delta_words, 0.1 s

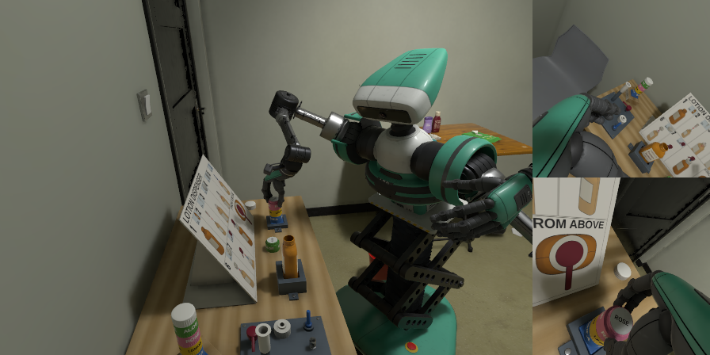R -5 530 980, -1 100 -1, -62 0 78, 37, tips 15 21 124, 24 73 125, 6 72 125, -10 43 56, -22 42 51. L 323 318 547, -74 35 58, 54 -22 81, 96, tips 15 12 123, 21 -106 124, 4 -106 125, -13 -107 122, -28 -104 102. Base. Camera 623, -3 41 91, 100 6 0

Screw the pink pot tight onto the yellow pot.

R right 0 tipaway 0 close 1t500499500i500501500m500501500r500500500l501499501 L right 0
